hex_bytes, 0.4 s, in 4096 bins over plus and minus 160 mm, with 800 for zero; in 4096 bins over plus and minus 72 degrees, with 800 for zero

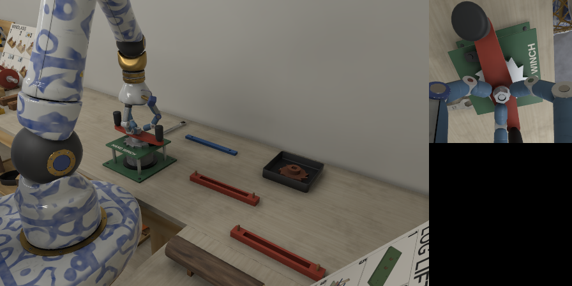R -211 407 860, 0 100 -3, -98 0 -19, 27, tips 0 -22 132, 19 11 132, -18 11 133. Base. Camera 517, 1 46 89, 100 -3 0

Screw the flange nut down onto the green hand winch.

7FB7FB80281C7F642FCEC800800800800800800800800800800800800
